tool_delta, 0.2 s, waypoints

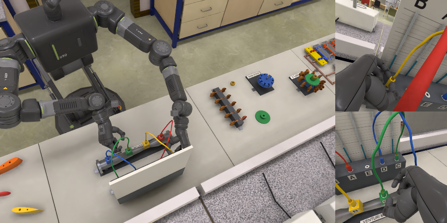R -125 999 422, 61 79 -9, -15 0 -99, 13, tips 17 27 106, 17 67 107, 6 44 74, -10 40 66, -21 39 59. L 83 1002 364, -58 54 -61, -71 3 70, 3, tips 19 -34 106, 19 -58 107, 6 -45 62, -10 -43 56, -22 -42 51. Base. Camera 1120, 6 86 51, 100 -7 0

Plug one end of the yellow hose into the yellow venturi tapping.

R500500501500500500501t500499500i500501500m500500500r500500500l500500500 L493501505500500500497t500491495i502508496m500501500r500500500l500500500 B500500500
